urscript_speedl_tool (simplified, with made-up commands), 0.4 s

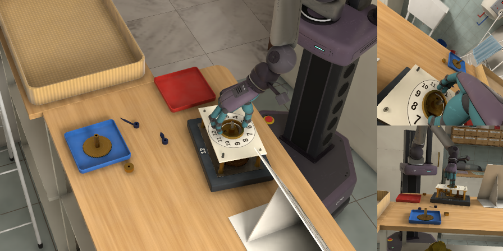R 172 1246 1141, 0 100 0, -97 0 -26, 58, tips 15 10 125, 24 83 125, 7 84 126, -10 40 66, -21 39 60. Camera 1363, 3 74 67, 100 -4 0

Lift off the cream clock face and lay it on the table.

speedl(in_tool([0.000, 0.000, 0.000, 0.00, 0.00, 0.00]), a=5)
rq_move(130)
set_thumb([0.002, 0.017, 0.000])
set_index([0.000, -0.013, 0.000])
set_middle([0.000, -0.013, 0.000])
set_ring([0.000, 0.000, 0.000])
set_little([0.000, 0.000, 0.000])
